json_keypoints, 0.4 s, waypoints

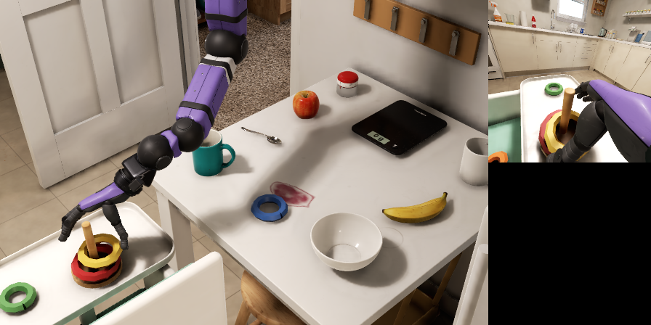R -442 -205 54, -35 -39 -85, -84 53 10, 93, tips 15 -19 117, 21 113 113, 4 115 118, -13 114 114, -29 110 92. Base. Camera -572 -1203 1001, 35 71 -62, 88 -46 -3
{"arm": {"points": [-400.5, -157.8, 155.9, -394.9, -235.3, 48.3, -489.8, -174.8, 59.3], "thumb": [14.5, -19.1, 117.2], "index": [20.9, 112.9, 113.5], "middle": [3.7, 114.7, 117.8], "ring": [-12.9, 114.5, 113.8], "little": [-28.7, 110.0, 92.1]}, "base": [0.0, 0.0, 0.000]}

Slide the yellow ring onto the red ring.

{"arm": {"points": [-403.2, -163.8, 130.4, -397.5, -241.2, 22.8, -492.4, -180.7, 33.7], "thumb": [15.0, -19.0, 116.7], "index": [21.8, 112.1, 113.8], "middle": [3.7, 112.9, 118.1], "ring": [-13.0, 113.8, 114.2], "little": [-28.8, 109.4, 92.2]}}
